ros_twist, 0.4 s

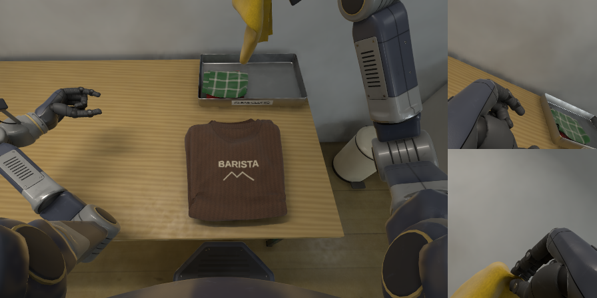R 664 -95 1286, 72 37 -59, 52 27 81, 1, tips 16 36 124, 22 52 126, 5 51 128, -13 47 122, -27 49 109. L 523 365 1003, 29 -89 -35, -95 -29 -5, 29, tips 15 -16 125, 15 -78 126, 7 -43 74, -10 -40 66, -21 -39 59. Base. Head 0 60. Camera 101 0 1480, 49 0 -87, 0 -100 0

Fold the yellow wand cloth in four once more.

right_twist: {linear: {x: -0.001, y: -0.002, z: 0.000}, angular: {x: 0.00, y: 0.00, z: 0.00}}
right_gripper: {position: 0.000}
right_thumb: {thumb_x: 0.000, thumb_y: 0.000, thumb_z: 0.000}
right_index: {index_x: 0.000, index_y: 0.000, index_z: 0.000}
right_middle: {middle_x: 0.000, middle_y: 0.000, middle_z: 0.000}
right_ring: {ring_x: 0.000, ring_y: 0.000, ring_z: 0.000}
right_little: {little_x: 0.000, little_y: 0.000, little_z: 0.000}
left_twist: {linear: {x: 0.000, y: 0.000, z: 0.000}, angular: {x: 0.00, y: 0.00, z: 0.00}}
left_gripper: {position: 0.029}
left_thumb: {thumb_x: 0.000, thumb_y: 0.000, thumb_z: 0.000}
left_index: {index_x: 0.000, index_y: 0.000, index_z: 0.000}
left_middle: {middle_x: 0.000, middle_y: 0.000, middle_z: 0.000}
left_ring: {ring_x: 0.000, ring_y: 0.000, ring_z: 0.000}
left_little: {little_x: 0.000, little_y: 0.000, little_z: 0.000}
cmd_vel: {linear: {x: 0.000, y: 0.000}, angular: {z: 0.000}}
head: {pan: 0.00, tilt: 0.00}
